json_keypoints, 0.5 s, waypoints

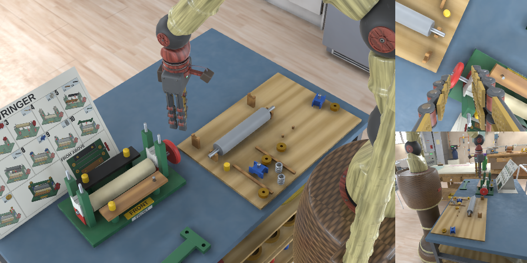R 574 99 1080, 0 0 -100, -48 88 0, 32. Base. Camera -245 782 2110, 52 -47 -71, -70 -71 -4
{"arm": {"points": [573.7, 98.8, 1199.8, 586.0, 76.3, 1079.7, 561.1, 121.9, 1079.8]}, "base": [0.0, 0.0, 0.000]}

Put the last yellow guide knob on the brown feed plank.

{"arm": {"points": [493.0, 21.4, 1153.4, 505.2, -1.6, 1033.4, 479.6, 43.6, 1033.4]}}
